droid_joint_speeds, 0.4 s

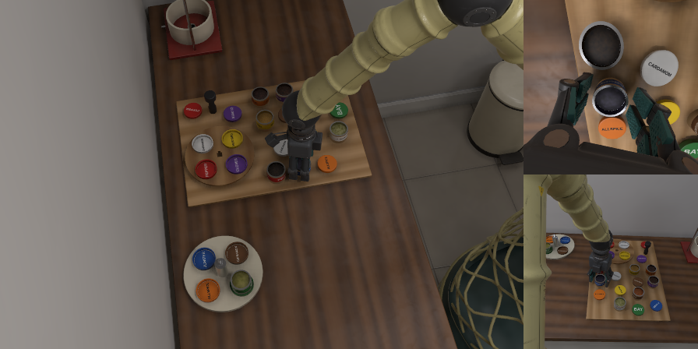R joints 142 8 -25 114 18 -31 -5, 623 -477 44, -1 0 -100, -57 -82 0, 64. Torso joints 599. Base. Camera 974 215 1341, -16 -47 -87, -91 41 -5

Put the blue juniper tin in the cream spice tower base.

[0.00, 0.00, 0.00, 0.00, 0.00, 0.00, 0.00, 0.71, 0.000, 0.000, 0.000, 0.000]
